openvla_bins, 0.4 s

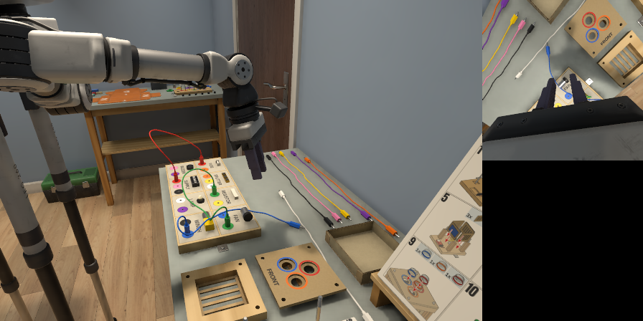R 40 22 684, 26 91 33, -32 40 -86, 28. Base. Camera 1285, -3 -90 -43

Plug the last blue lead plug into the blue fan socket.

161 145 147 109 177 100 65 128 128 128
